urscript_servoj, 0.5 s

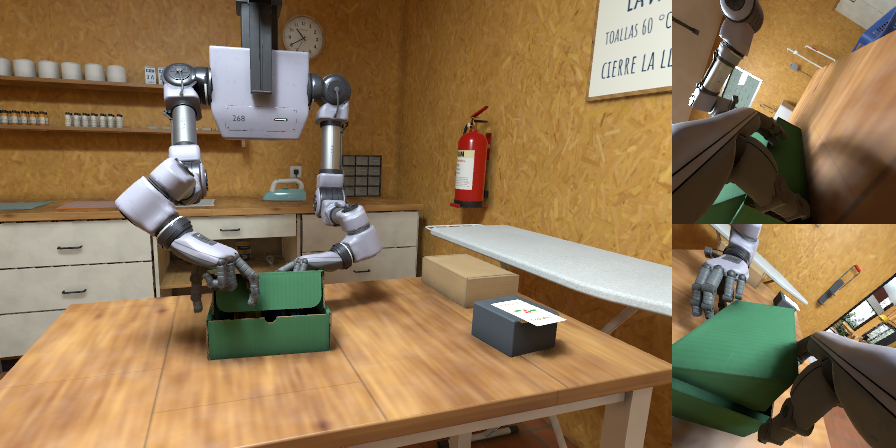R joints 36 -5 64 40 -84 -76, 614 -92 108, 11 14 -98, 20 97 16, 85, tips 15 -3 124, 25 96 125, 5 97 125, -11 40 66, -27 38 59. L joints 3 -2 92 64 -76 -104, 462 52 46, 41 -44 -80, 8 89 -45, 84, tips 15 3 124, 25 -96 125, 5 -97 125, -11 -40 66, -27 -37 59. Torso joints 539. Base. Camera 1350 -54 380, -96 22 -17, 22 98 2
servoj([0.6276, -0.0866, 1.1197, 0.6918, -1.4580, -1.3221]) # right
rq_move(30) # right
set_thumb([0.015, -0.003, 0.124]) # right
set_index([0.025, 0.096, 0.125]) # right
set_middle([0.005, 0.097, 0.125]) # right
set_ring([-0.011, 0.040, 0.066]) # right
set_little([-0.027, 0.038, 0.059]) # right
servoj([0.0489, -0.0434, 1.6115, 1.1151, -1.3224, -1.8184]) # left
rq_move(31) # left
set_thumb([0.015, 0.003, 0.124]) # left
set_index([0.025, -0.096, 0.125]) # left
set_middle([0.005, -0.097, 0.125]) # left
set_ring([-0.011, -0.040, 0.066]) # left
set_little([-0.027, -0.037, 0.059]) # left
set_torso([0.539])
set_base([0.000, 0.000, 0.0000])

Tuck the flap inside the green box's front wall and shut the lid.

servoj([0.6697, -0.0828, 0.9823, 0.6999, -1.3883, -1.3925]) # right
rq_move(31) # right
set_index([0.025, 0.094, 0.126]) # right
set_middle([0.005, 0.096, 0.125]) # right
servoj([0.0491, -0.0443, 1.6121, 1.1139, -1.3183, -1.8150]) # left
rq_move(30) # left
set_middle([0.005, -0.097, 0.126]) # left
set_ring([-0.012, -0.040, 0.065]) # left
set_little([-0.027, -0.037, 0.058]) # left
set_base([0.000, 0.000, 0.0001])
